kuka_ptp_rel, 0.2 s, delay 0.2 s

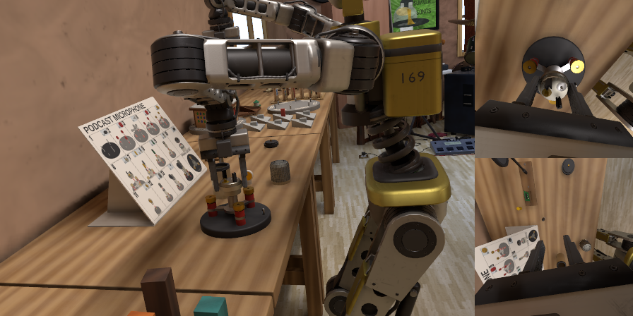R joints 120 56 -98 91 -75 109 -64, 441 -322 1146, 1 -5 -100, -99 -17 0, 37. L joints 102 37 -113 124 -91 71 -168, 336 111 918, 0 -1 -100, -96 -28 1, 55. Torso joints 420. Base. Camera 29 1023 1256, 28 -92 -28, -96 -26 -13

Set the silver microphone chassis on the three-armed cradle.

L: GRIP(69.9)
